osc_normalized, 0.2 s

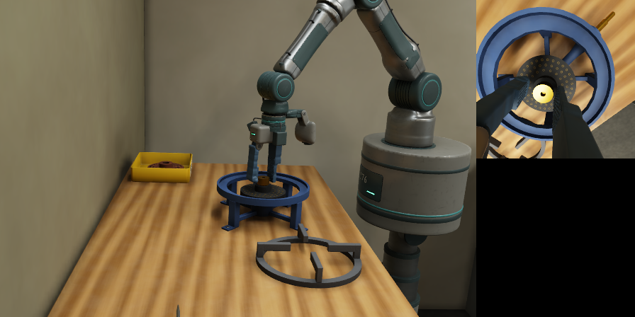R 569 169 110, 1 0 -100, -97 -25 -1, 46. Camera 1029 1441 522, -27 -93 -26, -96 27 4

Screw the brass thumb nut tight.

[0.024, -0.040, 0.001, -0.005, -0.003, 0.636, -0.02]
